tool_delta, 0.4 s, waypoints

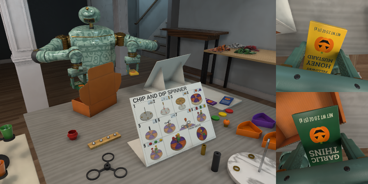R -391 455 1201, 0 100 1, -70 1 -71, 74. L -46 444 1460, 0 100 0, -94 0 -35, 64. Base. Camera 617, 0 39 92, 100 1 0

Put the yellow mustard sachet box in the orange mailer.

R578483539499502480491 L500500500500500500491
